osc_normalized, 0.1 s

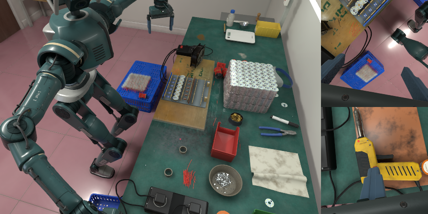R 416 -687 79, 43 2 -90, 1 -100 -1, 0. L 341 265 294, -1 -1 -100, -87 -49 1, 110. Base. Camera 550 -822 868, -12 67 -73, 98 19 1

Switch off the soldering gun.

[-0.024, 0.040, 0.122, 0.000, 0.000, 0.000, 0.97, 0.000, 0.000, 0.000, 0.000, 0.000, 0.000, -1.00, 0.000, 0.000, 0.000]
